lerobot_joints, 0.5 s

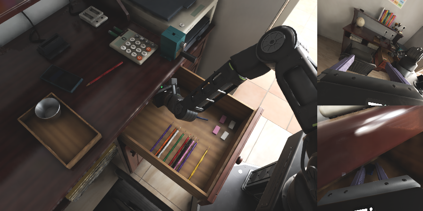R joints -35 -75 -128 104 -2 -60 138, -120 -746 19, -34 -80 -50, -92 39 0, 36. L joints 57 38 65 99 12 69 98, 476 75 431, -13 -90 -42, -97 3 23, 110. Torso joints 533. Camera 305 -449 792, -41 -24 -88, -59 81 5
{"right_j1.pos": -35.0, "right_j2.pos": -74.9, "right_j3.pos": -128.5, "right_j4.pos": 103.7, "right_j5.pos": -2.2, "right_j6.pos": -60.2, "right_j7.pos": 137.9, "right_grip.pos": 33, "left_j1.pos": 57.0, "left_j2.pos": 37.9, "left_j3.pos": 65.4, "left_j4.pos": 98.7, "left_j5.pos": 11.9, "left_j6.pos": 69.1, "left_j7.pos": 97.9, "left_grip.pos": 100, "t1.pos": 532.6}

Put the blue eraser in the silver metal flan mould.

{"right_j1.pos": -35.0, "right_j2.pos": -74.9, "right_j3.pos": -128.5, "right_j4.pos": 103.7, "right_j5.pos": -2.2, "right_j6.pos": -60.2, "right_j7.pos": 137.9, "right_grip.pos": 22, "left_j1.pos": 57.0, "left_j2.pos": 37.9, "left_j3.pos": 65.4, "left_j4.pos": 98.7, "left_j5.pos": 11.9, "left_j6.pos": 69.1, "left_j7.pos": 97.9, "left_grip.pos": 100, "t1.pos": 532.6}
